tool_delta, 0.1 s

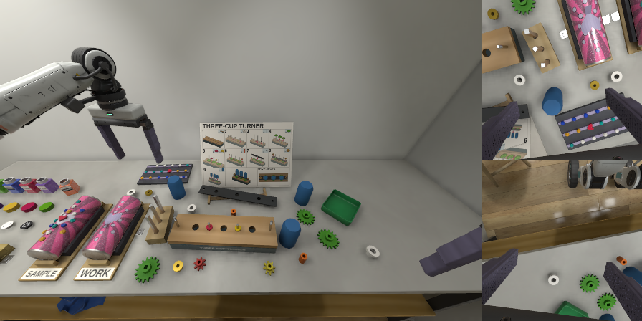R 396 322 85, -8 100 3, -95 -9 31, 128. L -328 309 418, 0 100 0, -99 0 16, 128. Base. Head 10 38. Camera 572, 0 61 79, 100 0 0

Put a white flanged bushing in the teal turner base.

R495506511500501497500 L500500500 B500500500 E499500
